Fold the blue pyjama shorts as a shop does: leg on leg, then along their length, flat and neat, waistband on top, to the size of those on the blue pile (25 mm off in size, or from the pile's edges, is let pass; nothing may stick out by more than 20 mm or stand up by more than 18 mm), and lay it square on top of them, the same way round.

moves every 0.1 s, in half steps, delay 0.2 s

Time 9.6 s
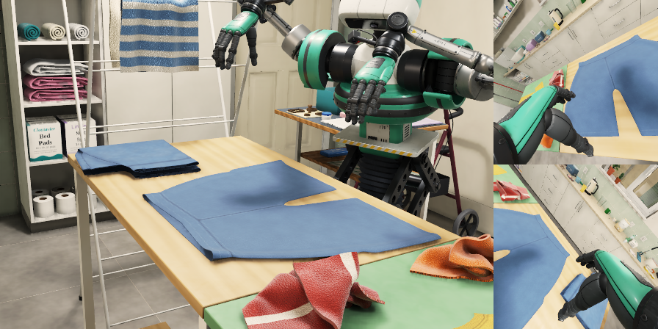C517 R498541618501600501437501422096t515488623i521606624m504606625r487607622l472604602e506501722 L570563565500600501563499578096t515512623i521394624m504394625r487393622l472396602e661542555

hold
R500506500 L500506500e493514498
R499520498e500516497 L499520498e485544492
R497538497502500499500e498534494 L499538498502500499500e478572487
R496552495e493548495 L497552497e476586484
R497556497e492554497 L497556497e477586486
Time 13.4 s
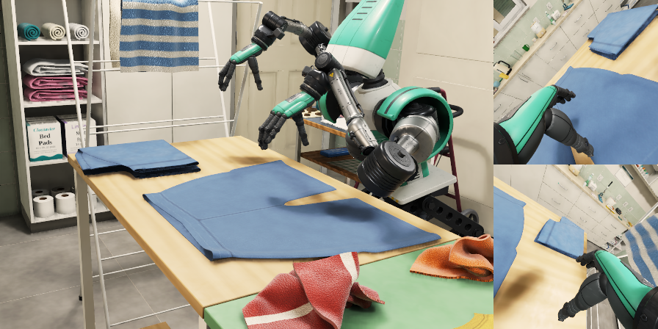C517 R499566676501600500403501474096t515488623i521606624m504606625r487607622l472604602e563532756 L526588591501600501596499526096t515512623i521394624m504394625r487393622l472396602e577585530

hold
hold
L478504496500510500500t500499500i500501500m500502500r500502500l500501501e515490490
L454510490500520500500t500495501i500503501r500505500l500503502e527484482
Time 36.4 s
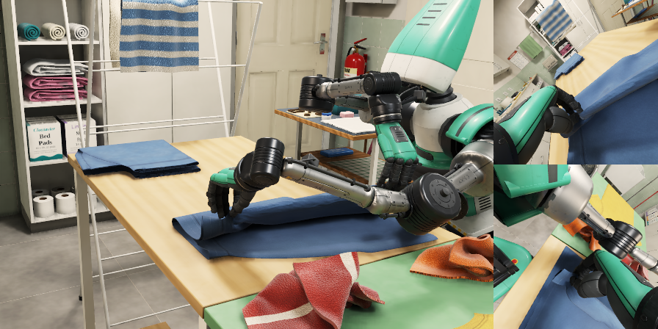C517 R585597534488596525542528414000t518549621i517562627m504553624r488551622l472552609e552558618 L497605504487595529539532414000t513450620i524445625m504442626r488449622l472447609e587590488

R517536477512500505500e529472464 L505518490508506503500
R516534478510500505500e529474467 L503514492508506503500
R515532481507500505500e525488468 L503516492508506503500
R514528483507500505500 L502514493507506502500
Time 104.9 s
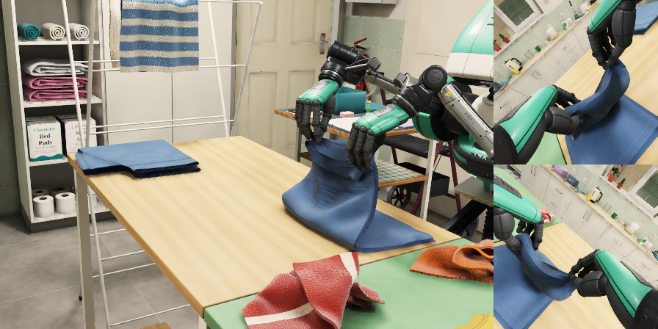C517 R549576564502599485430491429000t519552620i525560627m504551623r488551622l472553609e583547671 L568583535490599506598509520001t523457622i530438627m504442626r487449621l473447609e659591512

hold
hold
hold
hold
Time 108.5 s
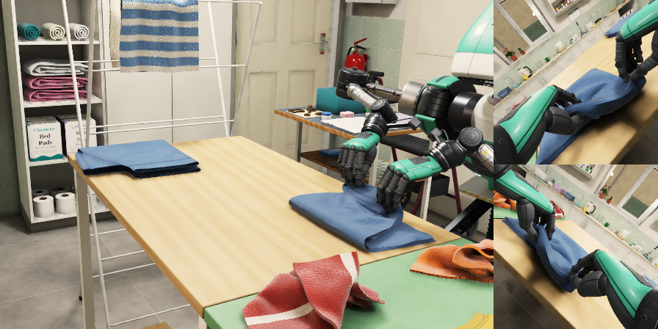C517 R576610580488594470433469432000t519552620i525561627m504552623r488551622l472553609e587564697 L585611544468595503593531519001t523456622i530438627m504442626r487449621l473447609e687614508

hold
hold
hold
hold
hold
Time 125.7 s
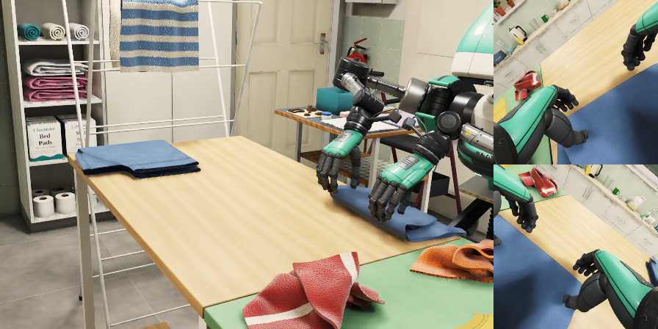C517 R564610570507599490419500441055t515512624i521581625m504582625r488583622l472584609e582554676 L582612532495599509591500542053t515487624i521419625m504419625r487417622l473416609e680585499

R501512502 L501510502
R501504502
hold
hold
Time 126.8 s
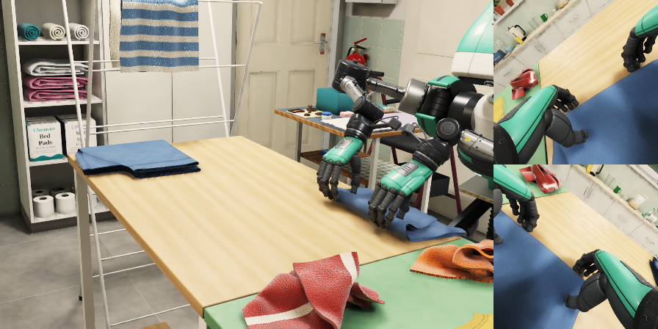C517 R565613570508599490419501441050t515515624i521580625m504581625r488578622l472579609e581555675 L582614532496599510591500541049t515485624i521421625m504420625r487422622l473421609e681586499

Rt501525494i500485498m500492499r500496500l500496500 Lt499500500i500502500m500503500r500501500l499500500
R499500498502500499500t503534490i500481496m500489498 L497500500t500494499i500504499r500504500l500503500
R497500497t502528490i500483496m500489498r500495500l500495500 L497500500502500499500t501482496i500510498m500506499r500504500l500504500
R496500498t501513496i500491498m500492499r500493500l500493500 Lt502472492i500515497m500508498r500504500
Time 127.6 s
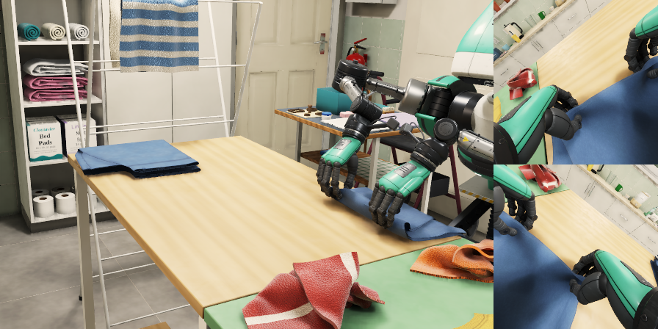C517 R564613570509599491419502441010t517541620i521564624m504567624r488568622l472570609e581555674 L581614531497599511591498541006t517456618i521436623m504433623r488430622l472428609e680586500

R499500498t499486504i500504501m500501501 Lt500503502i500503500m500500501r500503500
R499498498t499493502i499500500m500499500r500498500 Lt499507503i500500501r500501500l500501500
R499498498t500498501i500499500m500498500l500498500 L499500498t499512503i500497501m500499501r500498500l500498500
R499500498502500499500t500501500i500498500 Lt499512503i500497501
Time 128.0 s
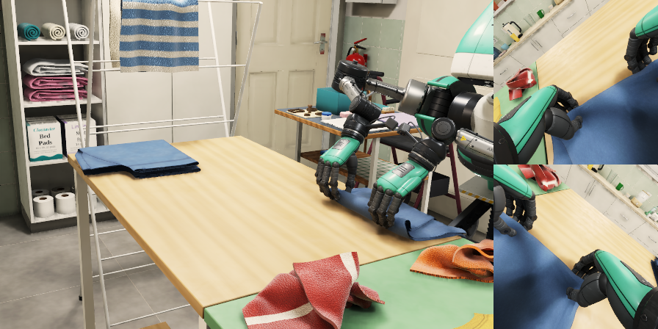C517 R563613569509599492419503441029t515524625i521569626m504569626r488569622l472571609e581556674 L580614531499599511591497541010t516461621i521437624m504434624r488435622l472433609e679585499

Lt499510503
Rt500502499 Lt499507502
Rt500503499 Lt499505501
hold
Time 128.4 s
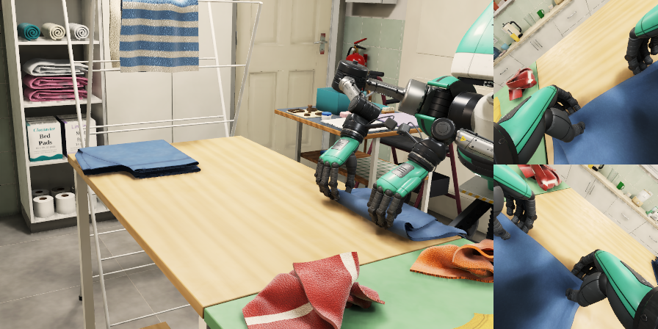C517 R563613569510599493420504441027t515525625i521567626m504567626r488567622l472569609e581556673 L580614531499599511591497541025t515473625i521434625m504433625r487433622l472431609e679585500

hold
Rt500502500 L500500500t500501500
hold
Rt500503500 Lt500499500
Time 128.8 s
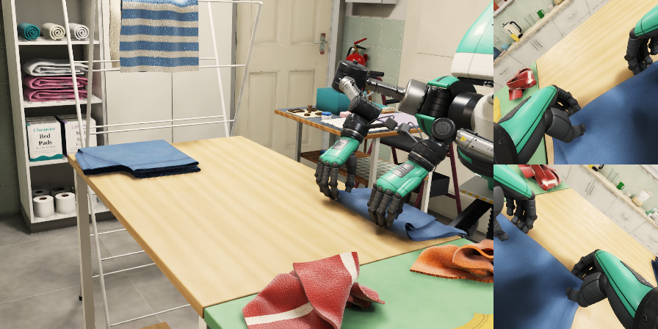C517 R563613569510599493420504441026t515526625i521567626m504567626r488567622l472569609e581556673 L580614531498599511591497541027t515475625i521434625m504433625r487433622l472431609e679585500

Rt500503499
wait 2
Lt500499499
hold
Rt499501500
Li500499500m500499500
Lt501495499i500502500m500501500r500505500l500505500
Lt501489498i500505499m500502500
R499500498500500497500t500499500i500502500m500502500r500502500l500503500 L500498500502500496500t501488498r500504500
R496498498503500492500t500498500e501490489 L496496498505500490500t500496499i500501499m500500499r500499500l500499500
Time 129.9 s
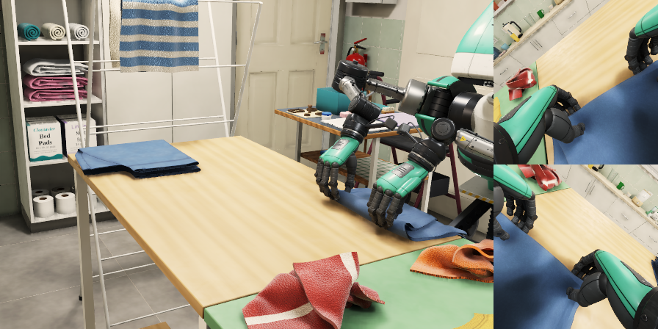C517 R563613569510599493420504441025t515527624i521567626m504567626r488567622l472569609e581556673 L580614531498599511591497541022t515471623i521434625m504433625r487435622l472434609e679585500

R495496497506500489500t500497500i500503500m500503500r500503500 L494496500507500486500t499507501i500495500m500496500r500494500l500493500
R499494498508500491500t500495500i500504500m500504500r500504500l501503500 L497496500505502488500t499514502i500491501m500493501r500490500l500490500
R504494502506500492500i500503500m500503500r500503500 L504494502503500492500t500511502i500494501m500496501r500494500l500494500
R507496505t500494500i500505500m500505500r500505500l500505500 L508494503502500496500t500511501i500492501m500493501r500492500l500492500
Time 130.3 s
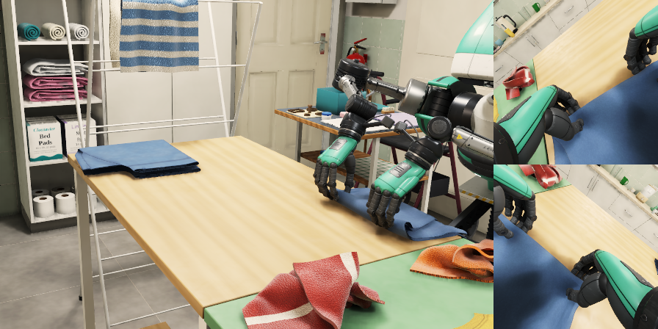C517 R562613569516599496420510441030t515524624i521569626m504570626r488570622l472572609e581554671 L580614531506599515590489541020t515469623i521434624m504433625r487434622l472432609e675584501

R507498505t500498500i500502500m500502500r500502500l500503500 L508498503t500504500i500497500m500498500r500497500l500497500
R507500505498500501500t500495500i500506500m500506500r500506500l500506500 L507500502498500501500t500507500i500493500m500493500r500493500l500493500
R505502503497500503500 L505502503498500504500
R504504502497500505500 L503504503498500504500
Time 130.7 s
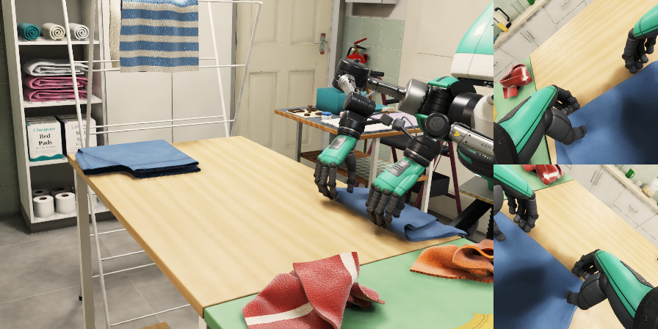C517 R564612570518598498420514441040t515519624i521574626m504574626r487575622l472577609e581554671 L581613531508598515590486541038t515480624i521426625m504426626r487426622l472424610e676584501

R503506500 L503508503498500504500
R501508502497500503500 L503508500498500504500
R501508502497500503500 L502506499498500504500
hold
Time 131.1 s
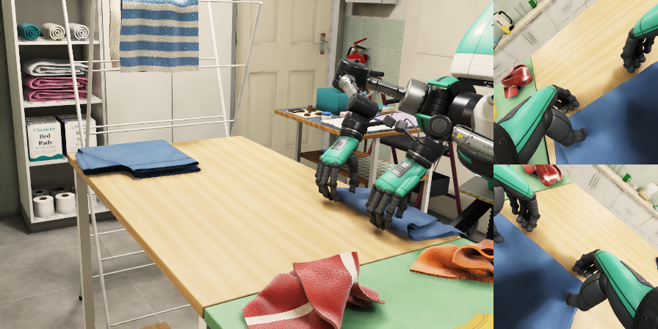C517 R564613570516599496420510441048t515516624i521578626m504578626r487579622l473580609e581555672 L582615532505599514591489541047t515485625i521422625m504422625r487421622l472419610e677585500

hold
hold
Rt501499500
hold
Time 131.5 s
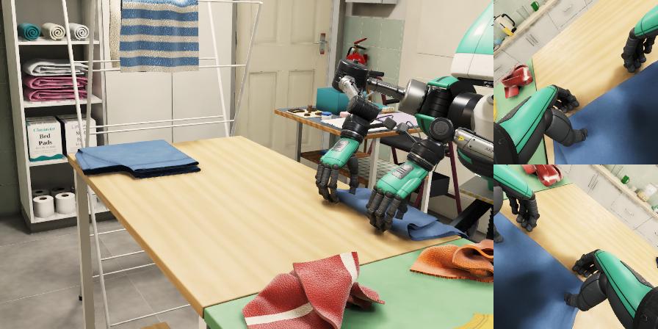C517 R564614570515599495420509441048t515516624i521578626m504578626r487579622l473580609e581555673 L582615532504599514591491541048t515485625i521422625m504422625r487421622l472419610e678585500

R500500500
hold
hold
R500500500
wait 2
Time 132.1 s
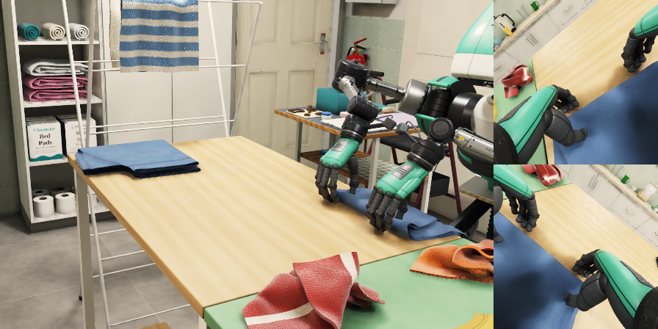C517 R564614570515599495420509441048t515515624i521578626m504578626r487579622l473580609e581555673 L582615532504599514591491541048t515485624i521422625m504422625r487421622l472419610e678585500

hold
Rt499500500
Lt499500499
hold
hold
hold
hold
Lt500499501
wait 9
Rt500500501 Lt500501500
hold
hold
hold
hold
Rt500500499
Lt500500499
hold
hold
hold
hold
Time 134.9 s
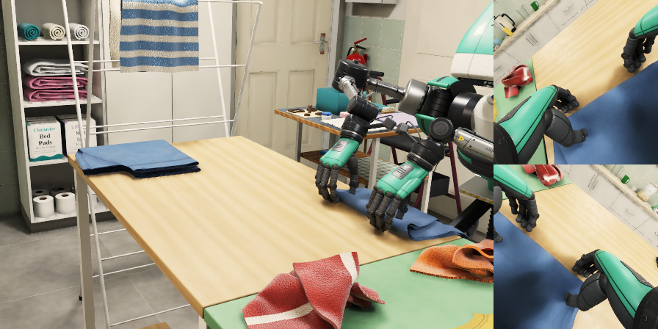C517 R564614570515599495420509441048t515515624i521578626m504578626r487579622l473580609e581555673 L582615532504599514591491541048t515485624i521422625m504422625r487421622l472419610e678585500

Lt500499501
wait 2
R500500500 L501500502
R500502500 L501502502
R500504500t500499500 L500504500
R500504500 L500506500
R502504499
L501504502
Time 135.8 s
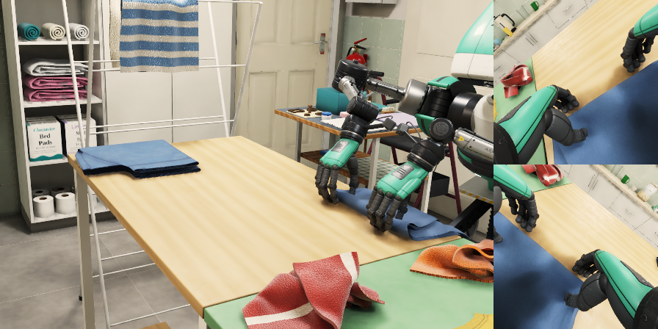C517 R564615570515599495420509441048t515515624i521578626m504578626r487579622l473580609e581555673 L582616532504599514591491541047t515484625i521422625m504422625r487421622l472419610e678586500

R501504502 L500506500t499501500
Rm501500499
Rt500501500 L500504500
hold
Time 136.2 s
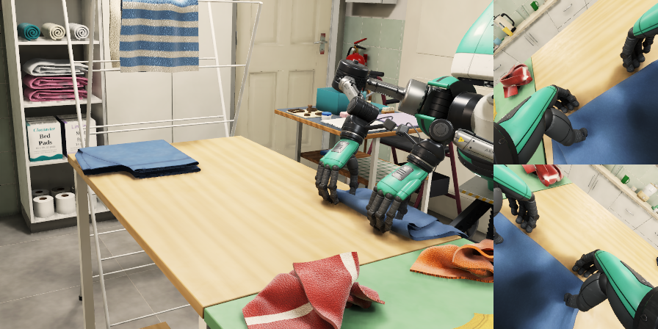C517 R564615570515599495420509441048t515515624i521578626m504578625r487579622l473580609e581555673 L582616532504599514591491541047t515484625i521422625m504422625r487421622l472419610e678586500

R502504499
hold
R500504500t500500501m499500501
hold
hold
Rt501499500 Lt500501499m499499500
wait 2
Rt501500500i500499500m500499500r500499500l500499500 L500504500t500501500m500500501r500501500
Rt500503500i500498500r500494500l500495500 Lt500497501i500501500m500501500r500505500l500505500
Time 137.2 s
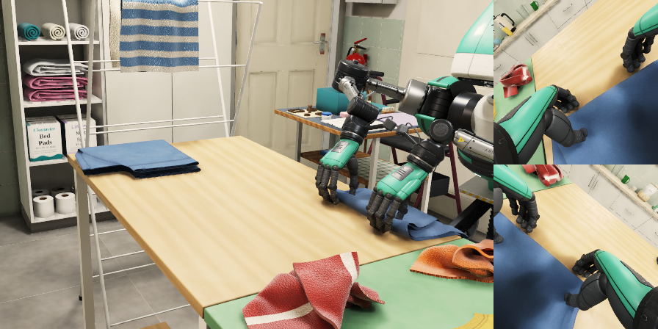C517 R564615570515599495420509441048t515515625i521578626m504578625r487579622l473580609e581555672 L582616532504599514591491541047t515485623i521422625m504422625r487421622l472419610e678586500

Rt500509499i500495499m500498499r500493500l500494500 Lt501489500i500505500m500503500r500506500l500506500
Rt501515498i500492499m500496499l500495500 Lt501481498i499510499m501505499
Rt500501500i500499500m500499500r500501499l500501500 L500506500t502478496i499511499m501506499r500503500l500503500
Rt500501500i500500501r500500499l500499500 Lt501485497i500507499m500505499r500504500l500504500
Rt499498501m500501501r500501500l500501500 L499504498t499508502i501497501m500501501r500499500l500499500
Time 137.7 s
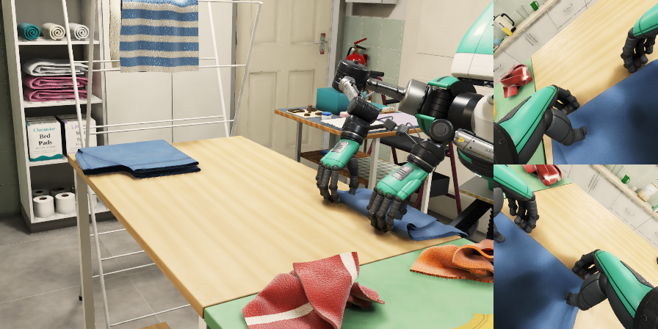C517 R565615570515599495420509441037t515522624i521572625m504575625r487572622l473575609e581555672 L582616532504599514591491541033t515476624i521429625m504426625r487427622l472425610e678586500

Rt499500500i500499500r500497500l500497500 Lt499513502i501494501
Rt500509499i500495499m500497500r500495500l500496500 L499504498502500499500i500496501m500501501r500500499l500499500
R501506502502500499500t501520496i500489498m500494499l500495500 L500506500t499509501i499500500
Rt502529491i499485496m500491498 Lt499506501i500501500m500501500r500501500l501500500
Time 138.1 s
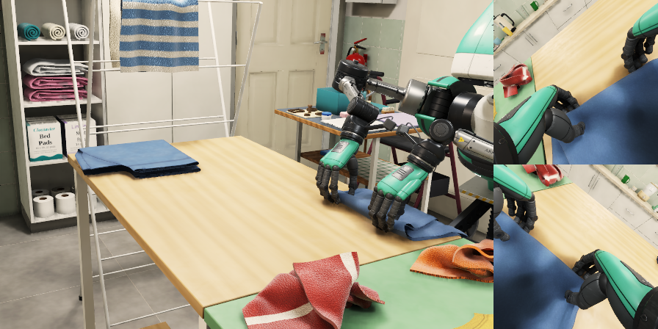C517 R564615570515599495420509441039t515520624i521573626m504575625r487572622l472574609e581555672 L582616532504599514591490541033t516476624i521428625m504428625r487427622l472425610e678586500

R500504500t503534487i499483495m500490497r500497500l500497500 Lt499500500r500504500l501505500
R499504498502500499500t502523491m500492498r500496500l500496500 L500504500500500497500t501489498i500505499m500503499r500505500l500506500
Rt501512496i500490498r500495500l500495500 Lt501479495i500510498m500505498r500505500
R500504500502500499500t500507498i500491498m500497500r500496500l500496500 L500504500500500497500t503468490i499516496m500508498
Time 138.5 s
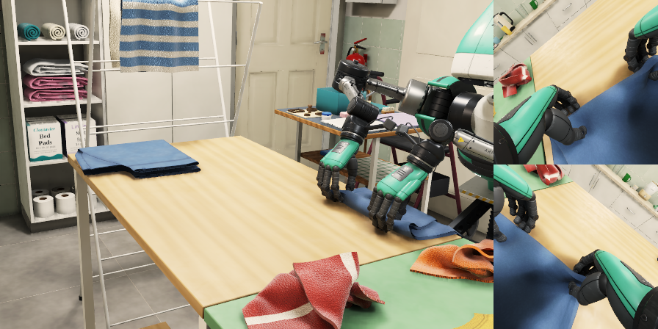C517 R565615570516599496420510441008t517542619i520563623m504566623r487567621l472569609e581556672 L582616532505599514591490541035t515479624i521429625m504429625r487430621l473428610e677586500

R500504500502500499500t501508498i500490498m501496500r500496500l500496500 L500504500t503466487i499517495m500509498r500502500l500502500
R500506500503500497500t500505499i500491498m501497500r500497500 L499504498502500499500i499514496m500509498r500504500l500504500
Rt501510497i500488497m500495499r500497500l500498500 L499504498502500499500t502480491i500514496m500508498r500505500l500505500
R501506502503498497500r500497500l500498500 L499504498502500496500m500508498r500505500l500505500
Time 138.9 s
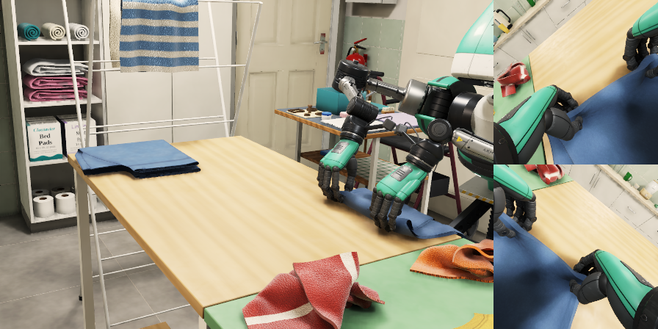C517 R565615570517599496420511441007t517541620i521563625m504564624r487563622l472564609e581555672 L582616532507599515591487541005t517458620i520439623m504437623r487434621l472432610e677586500

R501506502503498497500t501517493i499485495m500494498 Lt502478490i500516495m500509498r500505500l500505500
R500506500503500495500m501494498r500498500l500498500 L500506500502500496500t501480491r500504500l500504500
Rt502523489i499481493m501492497r500498500 L500506500502502496500t502477489i499517494m501509497r500504500l501503500
R501506502503500497500t502524488i499480493 L500506500502502496500t501478490m501509497r500504500l501503500
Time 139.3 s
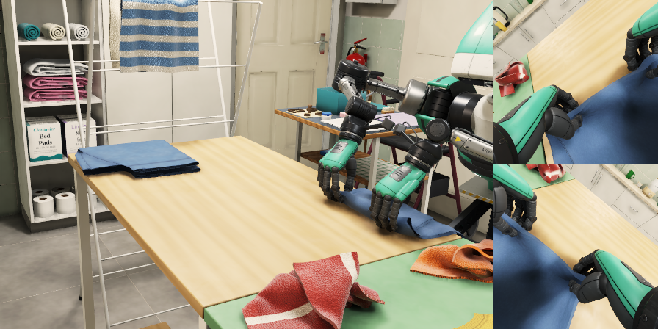C517 R565615570518598498421514441007t517542621i521563625m504563624r487560622l472562609e581556671 L582616532509598516590485540004t518458621i521440625m504439624r487440622l472439610e676586501

R501506502505498496500t502524487m500491497 L500506500502500496500t502476488i499518493m501510497
Rt502524487i499479492r500498500l500499500 L500506500502500496500
R500506500503500495500t502525487i500478492m500490497r500497500l500498500 L500504500503500495500t502474487i498519493m500510496r500503499l500502500
R500506500503500495500 L500504500503500495500t501473486i498520492
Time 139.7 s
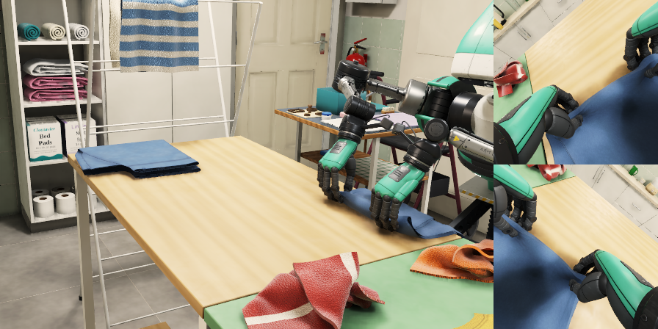C517 R565615570521598500421517441005t517543621i520563625m504563624r487559622l472560609e581556670 L582616532512598517590482540003t518458621i522440625m504440625r487443622l473442610e675585501

R503506500505500496500 L500506500502500493500m500511496r500503499
R503506500505500496500t502526486i498477491m501490496r500498499l501499500 Lt502473486i499521492r501503500l500501500
R503506500505498496500 L503504500502500496500
R500506500 Lt502472485m501511495l500501500
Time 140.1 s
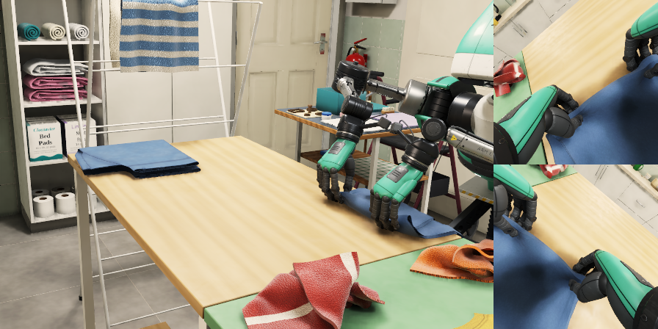C517 R565615570524597502422520441005t518542621i522563626m504562625r487558622l472559609e580556669 L582616532515597519590478539002t518458621i521440625m504441625r487444622l473444610e674585502

R500506500502500499500 L502506499i502522491m501511495r500503499l500502500
Lt502472485
R501504502
Rm500490496 Lt499470484i494521491m501511495
